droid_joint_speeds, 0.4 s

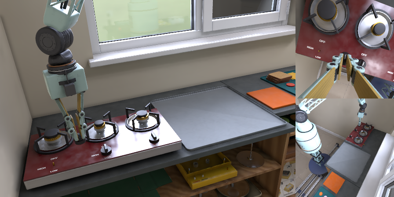R joints 29 61 89 -1 31 51, 778 -423 919, -2 0 -100, -98 -17 2, 10. Torso joints 333. Base. Camera 749 416 1409, -25 -87 -43, -95 31 -7

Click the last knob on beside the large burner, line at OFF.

[-0.14, 0.23, -0.54, 0.03, 0.32, 0.49, 1.00, 0.000, 0.000, 0.000, 0.000]
